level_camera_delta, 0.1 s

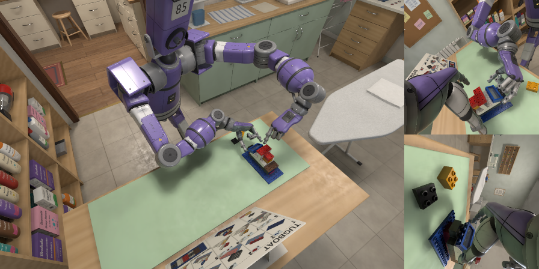R 220 784 551, 48 47 -74, 84 0 55, 57, tips 15 -3 124, 15 94 125, 7 43 75, -10 40 66. L 292 680 520, 0 100 0, 84 0 54, 72, tips 15 12 123, 15 -105 123, 6 -44 75, -10 -40 67. Base. Camera 1729, -3 79 62, 100 3 0

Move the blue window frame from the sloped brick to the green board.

R506510493500500500498t500501499i500498500m500500500r500500500 L500500500500500500499t500500500i500500500m500500501r500500500
